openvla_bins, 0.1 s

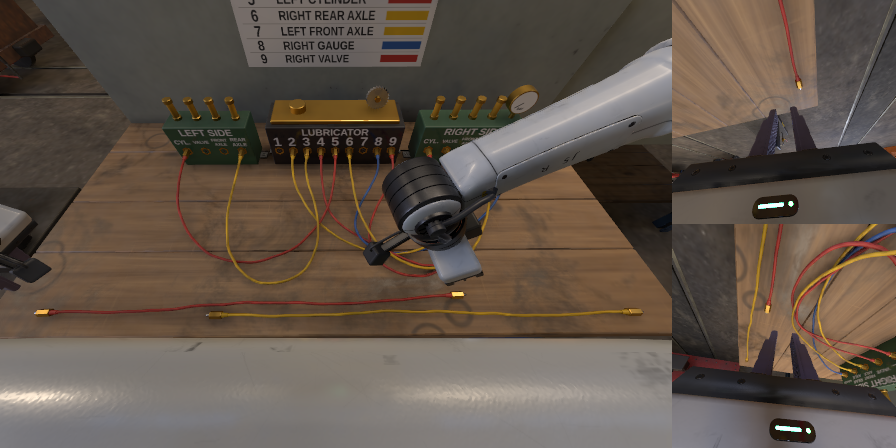R 222 61 438, 54 34 77, -18 -84 50, 24. L -563 90 420, -56 38 73, -14 83 -54, 24. Base. Head 0 57. Camera 519, 0 -54 -84

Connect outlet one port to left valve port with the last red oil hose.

135 138 127 126 135 135 49 121 139 127 128 122 121 49 128 128 128 128 128
